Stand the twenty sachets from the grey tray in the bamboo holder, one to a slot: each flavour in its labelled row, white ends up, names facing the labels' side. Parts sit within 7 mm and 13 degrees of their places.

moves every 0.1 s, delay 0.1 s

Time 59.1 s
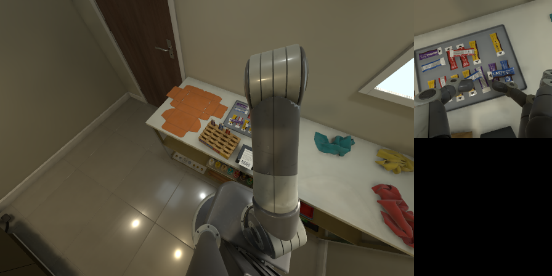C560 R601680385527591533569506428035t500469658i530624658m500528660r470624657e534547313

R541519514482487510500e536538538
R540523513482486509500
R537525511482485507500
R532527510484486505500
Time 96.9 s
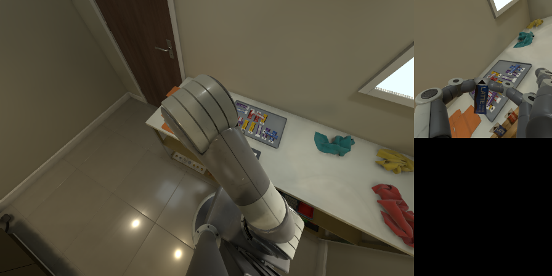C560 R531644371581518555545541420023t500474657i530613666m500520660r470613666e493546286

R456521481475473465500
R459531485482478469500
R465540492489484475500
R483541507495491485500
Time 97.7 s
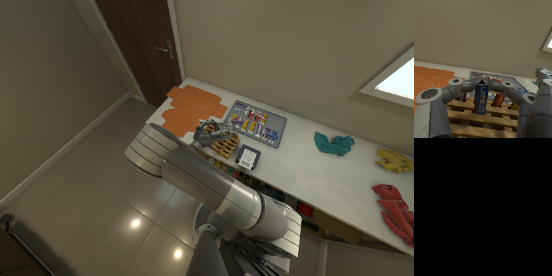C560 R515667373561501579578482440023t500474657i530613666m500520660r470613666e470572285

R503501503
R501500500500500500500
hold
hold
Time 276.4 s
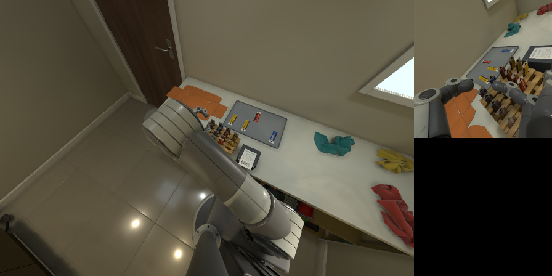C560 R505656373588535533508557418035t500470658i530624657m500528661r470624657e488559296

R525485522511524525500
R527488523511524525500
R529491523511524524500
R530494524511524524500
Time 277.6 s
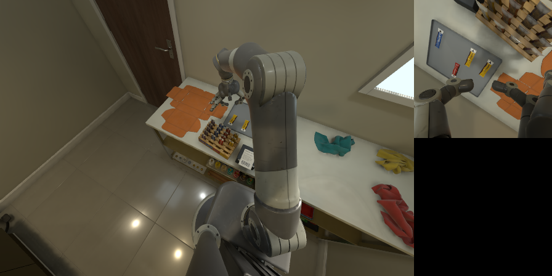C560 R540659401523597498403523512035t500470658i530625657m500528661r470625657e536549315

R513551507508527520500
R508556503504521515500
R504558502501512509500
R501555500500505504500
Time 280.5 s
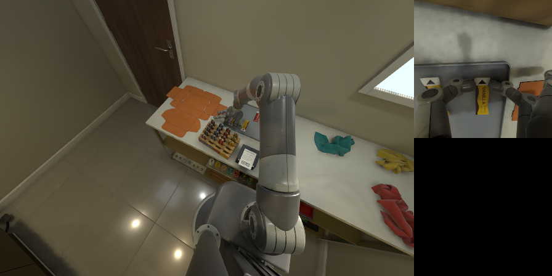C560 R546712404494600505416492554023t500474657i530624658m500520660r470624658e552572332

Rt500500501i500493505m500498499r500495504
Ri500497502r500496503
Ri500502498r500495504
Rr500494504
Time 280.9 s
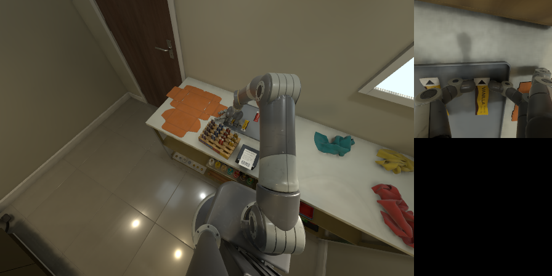C560 R546712404494600505416492554023t500473657i530613667m500520660r470618663e552572332

R500501500
R500496500
R500490500
R500479500t500502500i500505496m500497499e496487493
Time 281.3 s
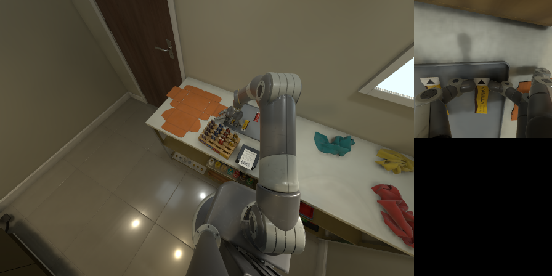C560 R546711404493600505416492554023t500473658i530613667m500519660r470613666e552572331

R500468499
R499454498t500503499
R500443498
R499438496499499496500t500502499
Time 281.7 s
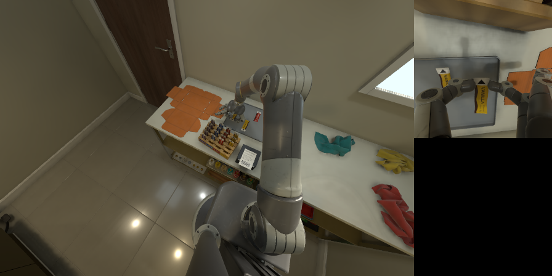C560 R546691403493600505416491554023t500473658i530614666m500520660r470613666e551558323

R497440493498496491500
R494448491497489482500
R494456490494483473500
R493464490491479470500
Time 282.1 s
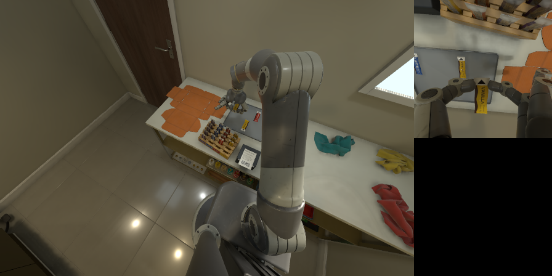C560 R544667400518598502409516540023t500473658i530614666m500520660r470613666e538548314

R492469489488477471500
R493473486485476474500
R493475484483475476500
R492479480481475478500
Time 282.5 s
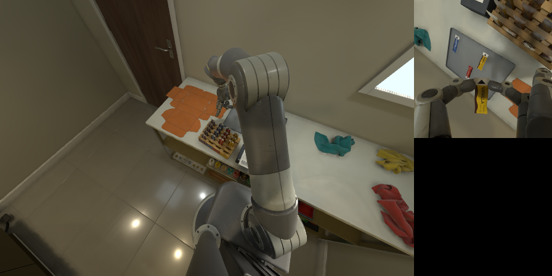C560 R543656394550587497414550504023t500473658i530614666m500520660r470613666e526548311

R492482478480475479500
R492485476479474481500
R491488474478474482500
R492492472478474483500
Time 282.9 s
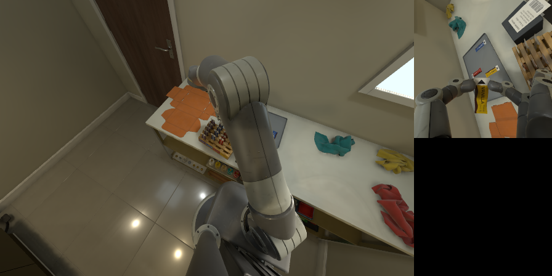C560 R539647384574568498439565456023t500473658i530614666m500520660r470613666e515548307

R492494471478474484500
R492497470478474484500e481493478
R491500470479474484500e482493477
R491503469480473483500e486493478
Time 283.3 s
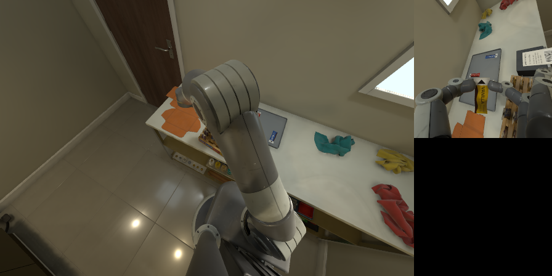C560 R535645370587548515486551415023t500473658i530614666m500520660r470613666e505544295

R492505469481473483500
R492508469483473482500
R493512470485473481500
R494517471488473480500
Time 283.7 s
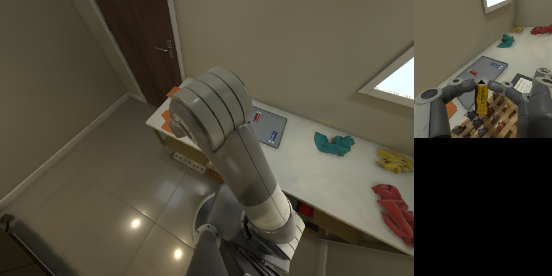C560 R532648359586533538530527408023t500473658i530614666m500520660r470613666e501542288

R495521472490473479500
R496525474494474478500
R497529478498476478500
R500534484500481483500
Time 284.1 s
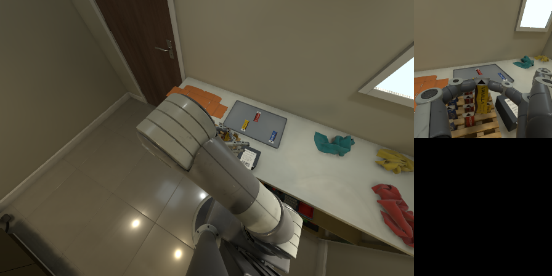C560 R529659347569510572572495431023t500473658i530614666m500520660r470613666e481554282

R503537491502488489500
R507532500501494494500
R508523506500498498500
R506512505
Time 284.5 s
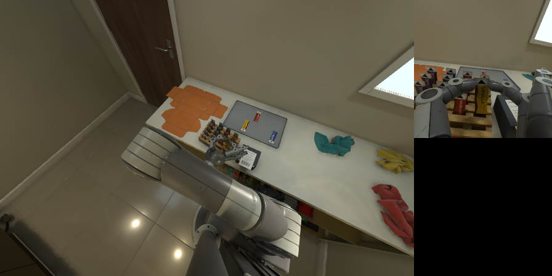C560 R531671345560501580579488440023t500473658i530614666m500520660r470613666e469572283

R503503502
hold
hold
R500500500
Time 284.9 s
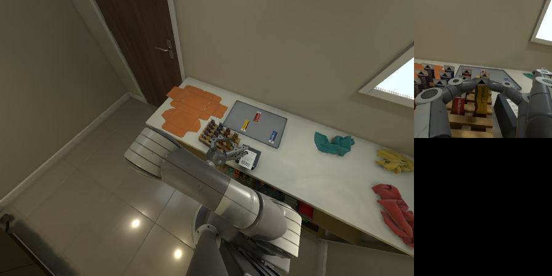C560 R532673346561502580579488440023t500473658i530614666m500520660r470613666e468576285

hold
hold
R501503501499500499500
R500507502499500498500
R497508504
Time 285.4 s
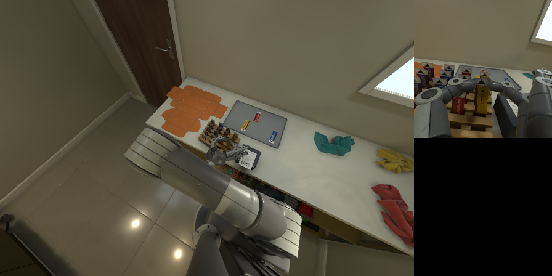C560 R532675347561502579579486440023t500473658i530614666m500520660r470613666e468578286

R495507504
R499507500502500503500
R504508496504499506500
R507510494505499508500
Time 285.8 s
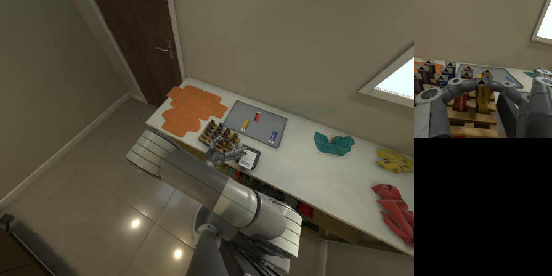C560 R532678347560501580580491440023t500473658i530614666m500520660r470613666e467581287

R508511493505500508500
R506507495504501505500
R502502498502500502500
R501500499
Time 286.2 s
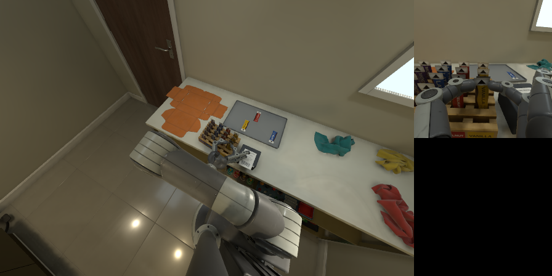C560 R534681345560501580580501440023t500473658i530614666m500520660r470613666e466585288

Re503499504
hold
hold
R500500499i500503498m500498499
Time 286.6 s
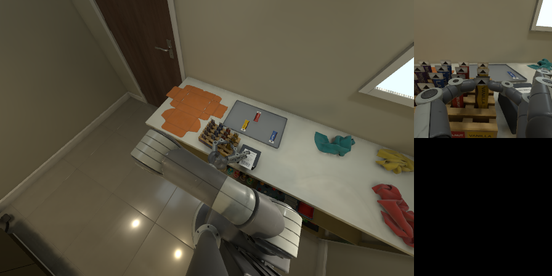C560 R534681345560502580580501440023t500473658i530614666m500520660r470613666e467584289

R499500498t500501500i500501499m500499500
R497497496t500499500i500499500m500501500
R496492494t500497500i500499501m500502500
R498482496501501501500t500496500m500504500
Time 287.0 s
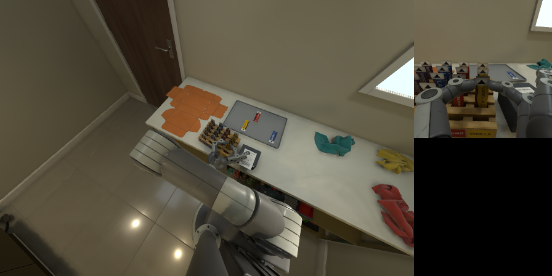C560 R533680344560501580580501440024t500473658i530614666m500520661r470613666e466584289

R503473503501501502500t500495500i500503498m500508500r500503498
R517472520498504506500t500498500i500505496r500507495
R529476536495506512500i500507494r500509494
R533485541491506518500i500506495r500507494e553442514
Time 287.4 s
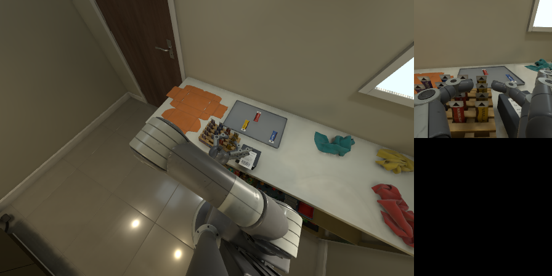C560 R538669349563507577577506436035t500469658i530618663m500527661r470618663e473570288

R531493537489506523500i500505495r500505496e554444502
R529497535488505525500e561448500
R530499537488504527500i500504496e569454503
R533501538489503526500i500503497e569463504
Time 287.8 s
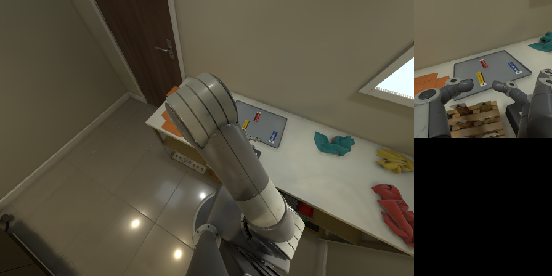C560 R552667366561541568566520428036t500469658i530620661m500528661r470625657e498547292

R533502538489502524500i500503497e562474505
R532503538489500523500e553484506
R532505538489497520500i500503497
R531506535489495517500i500503497
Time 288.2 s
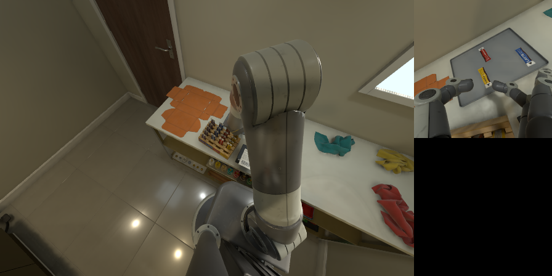C560 R568670384540572556555530422036t500469658i530618663m500528661r470625657e528535296

R526506531490495513500i500503497
R521507526491494510500i500504497
R516507523491493507500i500505496
R517507523491493506500e492522525
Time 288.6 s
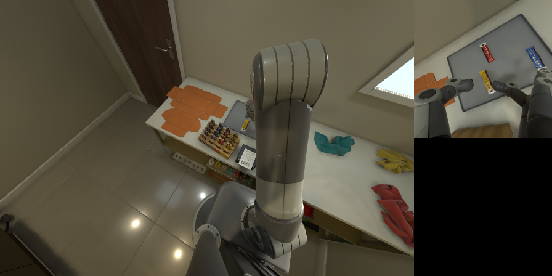C560 R577673395525584549555529422036t500469658i530617663m500528661r470624657e533538302

R520510527490491506500i500505496e503527532
R526514530488488506500i500505496e514534538
R526517531486486505500e522539539
R523519529485485504500
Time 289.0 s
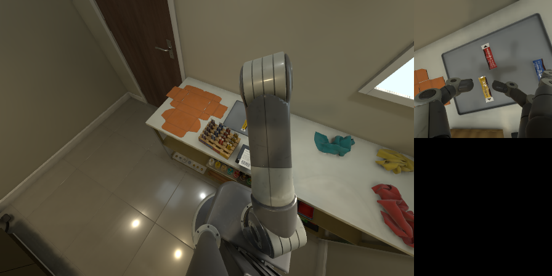C560 R588679409509594533567519428036t500469658i530624658m500528661r470624657e535556320

R521520527486485502500
R520521525487486501500
R518521523488486499500
R516523522490486498500
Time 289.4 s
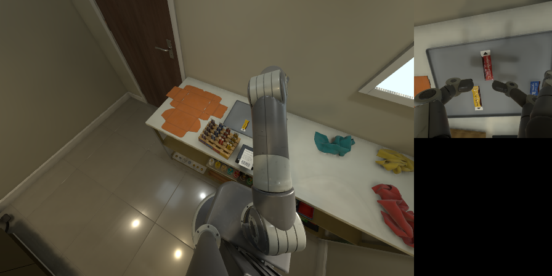C560 R597688419503599513581505442036t500469658i530625657m500528661r470624657e548577334

R514527520493489498500
R514531519495492497500
R510530514498494498500
R505525508
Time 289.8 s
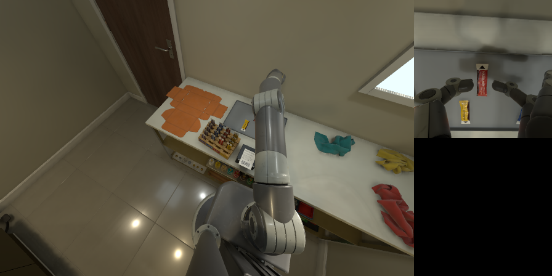C560 R603700426505600504588497453036t500469658i530625657m500528661r470624657e557595340

R502513504
hold
hold
hold
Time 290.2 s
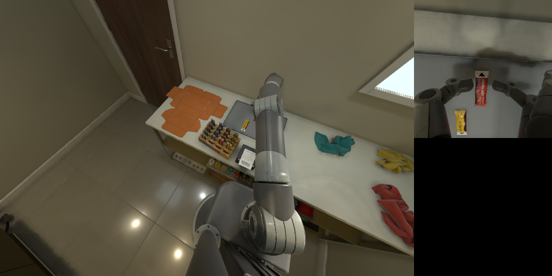C560 R604705427505600505589498454036t500469658i530625657m500528661r470624657e560603341

hold
hold
R501507502500500499500
R501514503499500498500
R501517502
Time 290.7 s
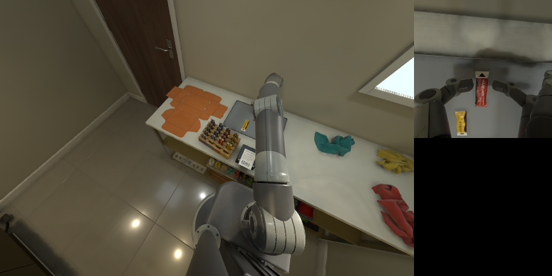C560 R604707428506600505589497454036t500469658i530625657m500528661r470624657e560606341

R501514501500500499500
R501507500
hold
hold
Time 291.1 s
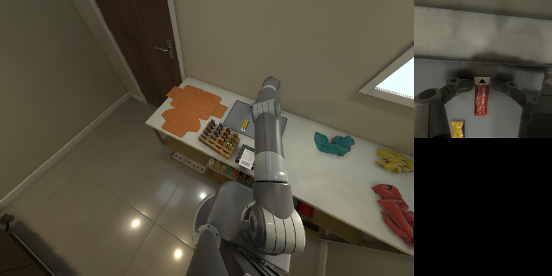C560 R604712428507600504589496454036t500469658i530625657m500528661r470624657e561609341

R500501500
Rt500504500m500495499
Rt500505500m500494499
hold
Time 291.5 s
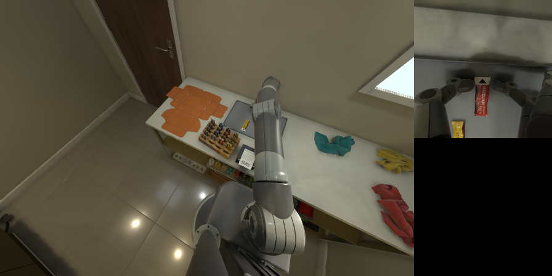C560 R604712429507600504588496454030t500472658i530625657m500525660r470624657e561609341

Rm500495500
Rt500503500m500495500
Rt500503500m500495500
Rt500499500m500499500
Rt500500499i500496503m500498498r500498502
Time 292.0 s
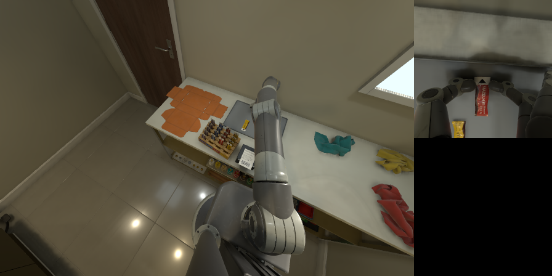C560 R604712429507600504588496454024t500474658i530625657m500521661r470624657e561609341

Ri500494505r500496503
Ri500493506m500498499r500496504
Ri500494505r500497503
Ri500494504r500495504
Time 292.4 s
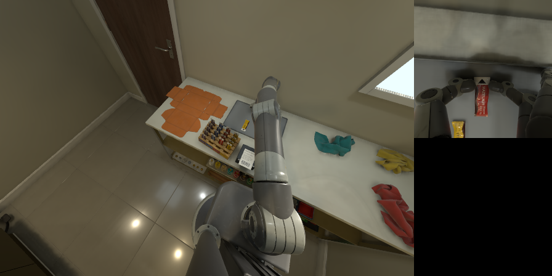C560 R604712428507600504588496454024t500473657i530618662m500521660r470621661e561609341

Rr500498502
R500499500
R500495500
R500487500
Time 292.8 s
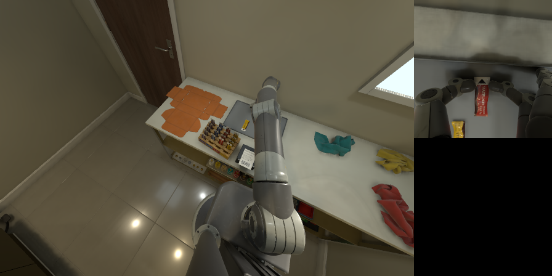C560 R604712428507600504588495454024t500473657i530613665m500520660r470617664e560608341

R498477498501501500500t500502500i500500501m500497499r500501499
R495469494501502501500
R490460490503505502500i500499501
R487455487506509503500i500500499
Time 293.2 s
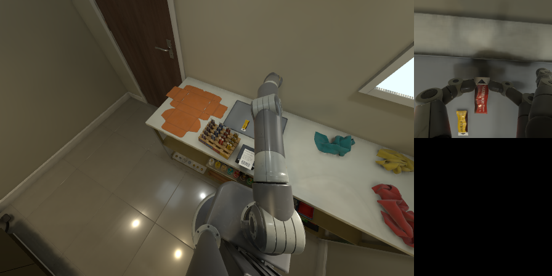C560 R603701427506600506587497451023t500474658i530614666m500520660r470615665e555594339

R485456485510511504500i500501499
R485461483512511504500i500500499
R484464482514512502500
R482466481515512501500
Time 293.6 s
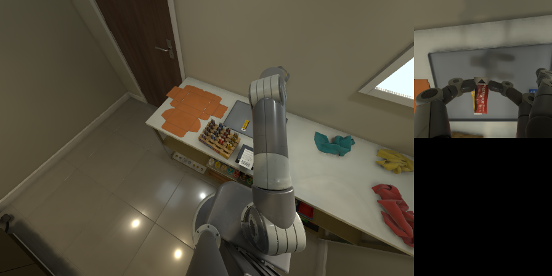C560 R596682421504597522578511438023t500474658i530613666m500520660r470615665e543567329

R477467477515511500500e479447461
R475468474515510498500
R471469470515509496500
R467471467515509495500
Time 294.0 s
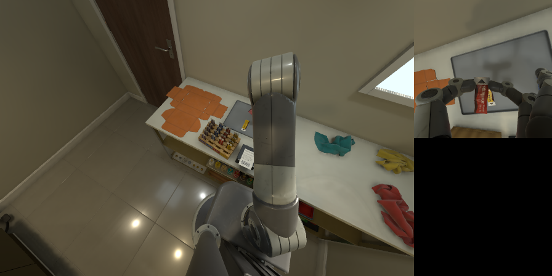C560 R585666411511589545567527431023t500474658i530613665m500520660r470615665e534544309

R466476466513508494500
R467481465511506492500
R465484465510504490500
R462486463510502487500
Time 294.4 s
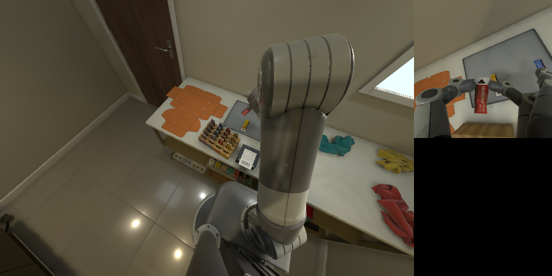C560 R572656398523578558564533430023t500474658i530613665m500520660r470615665e534532292

R458488461509500485500
R454491459509499482500
R453494457508498479500
R453497457508496477500
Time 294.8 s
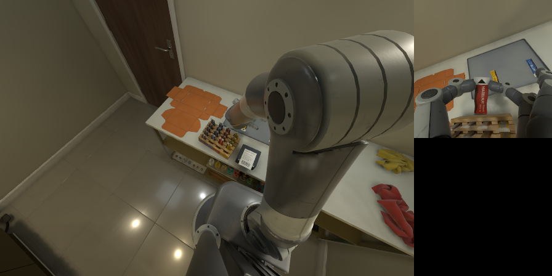C560 R551650378541559570572526436023t500474658i530613665m500520660r470615665e526526276

R453501457508495475500
R452505456508494473500
R452510457509495472500
R456516461510497475500e425548508
